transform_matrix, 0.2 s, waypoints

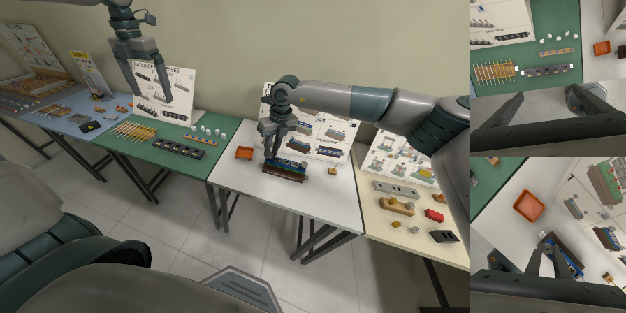R 602 48 868, 0 0 -100, 62 -78 0, 25. L 535 487 1071, 0 0 -100, 0 -100 0, 128. Camera 131 30 1323, 65 24 -73, 35 -94 0
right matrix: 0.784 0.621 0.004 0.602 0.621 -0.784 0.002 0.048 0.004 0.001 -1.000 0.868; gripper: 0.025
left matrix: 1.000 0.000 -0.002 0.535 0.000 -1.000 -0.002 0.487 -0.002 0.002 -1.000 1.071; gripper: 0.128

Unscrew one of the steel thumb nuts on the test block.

right matrix: 0.964 0.266 0.003 0.601 0.266 -0.964 -0.001 0.049 0.003 0.002 -1.000 0.867; gripper: 0.037
